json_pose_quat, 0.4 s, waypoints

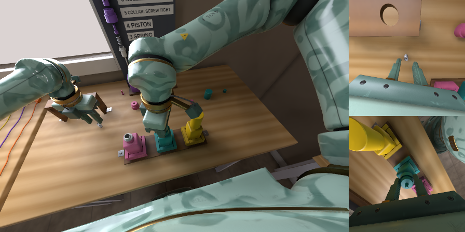R 339 -29 121, -1 0 -100, -91 41 0, 35. L 480 226 57, 1 -1 -100, -24 -97 0, 31. Base. Camera 159 -18 445, 55 -14 -82, -25 -97 0
{"right": {"position": [0.339, -0.029, 0.121], "rotation": [0.003, 0.544, -0.839, 0.000], "gripper": 0.035}, "left": {"position": [0.480, 0.226, 0.057], "rotation": [0.002, 0.993, -0.121, 0.003], "gripper": 0.031}, "base": [0.000, 0.000, 0.000]}

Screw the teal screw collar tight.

{"right": {"position": [0.339, -0.030, 0.117], "rotation": [0.003, 0.208, -0.978, -0.001], "gripper": 0.000}}
